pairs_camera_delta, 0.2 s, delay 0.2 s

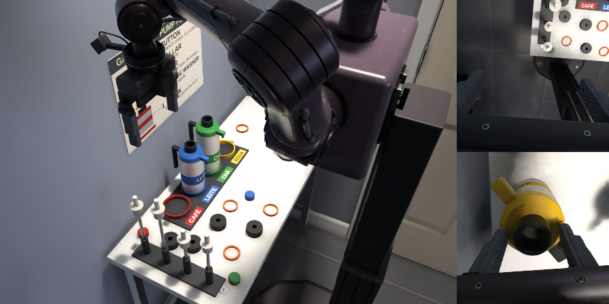R 298 -259 1680, 0 74 67, -30 64 -71, 61. L -139 -58 775, 0 74 67, 47 -59 65, 110. Base. Camera 1111, 0 -74 -67

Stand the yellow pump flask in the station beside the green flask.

R: position x=-1 y=+5 z=+4 rotation rx=+0.1 ry=-0.1 rz=+0.1 | L: position x=+0 y=+0 z=+0 rotation rx=+0.1 ry=+0.0 rz=+0.0 | base forward=+0 left=+0 turn_left=+0.0
